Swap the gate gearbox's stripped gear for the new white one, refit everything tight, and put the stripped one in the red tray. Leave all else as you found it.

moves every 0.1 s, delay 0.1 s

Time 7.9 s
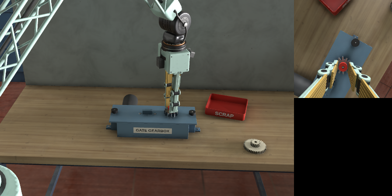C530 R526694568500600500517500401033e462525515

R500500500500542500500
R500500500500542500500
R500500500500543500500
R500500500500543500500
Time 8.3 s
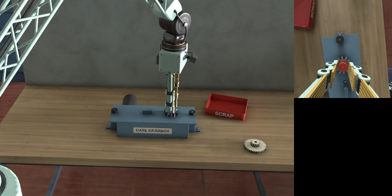C530 R526694568500600500456500410033e462525515

R500500500500542500500
R500500500500542500500
R500500500500542500500
R500500500500542500500
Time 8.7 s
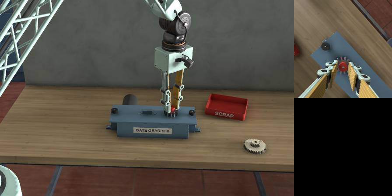C530 R526694568500600500412500453033e462525515

R500500500500542500500
R500500500500543500500
R500500500500543500500
R500500500500542500500
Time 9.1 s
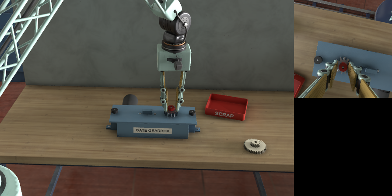C530 R526694568500600500401500514033e462525515

R500500500500542500500
R500500500500542500500
R500500501500543500500
R500500501500543500500
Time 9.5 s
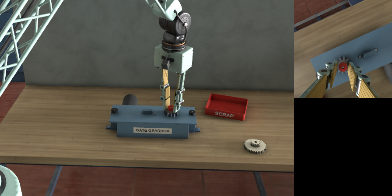C530 R526694568500600500433500575033e462525515

R500501500500542500500
R500500499500542500500
R500500500500542500500
R500500500500542500500
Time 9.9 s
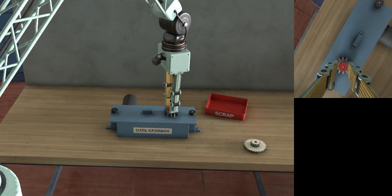C530 R526694568500600500490500599033e462525515

R500500500500542500500
R500500500500543500500
R500500500501542500500
R500500500500542500500
